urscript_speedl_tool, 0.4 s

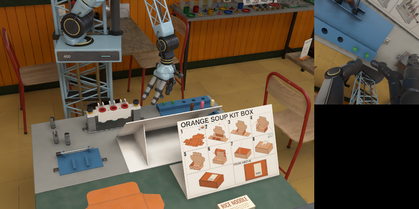R 68 885 1452, -1 100 1, -68 0 -73, 22, tips 0 -24 176, 30 119 162, 0 21 178, -30 124 158. Base. Camera 1786, 2 55 83, 100 -3 0

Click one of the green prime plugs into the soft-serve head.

speedl(in_tool([0.000, -0.001, 0.047, -0.01, -0.01, 0.00]), a=5)
rq_move(217)
set_thumb([0.000, 0.000, 0.000])
set_index([0.000, 0.000, 0.000])
set_middle([0.000, 0.000, 0.000])
set_ring([0.000, 0.000, 0.000])
set_base([0.000, 0.000, 0.000])
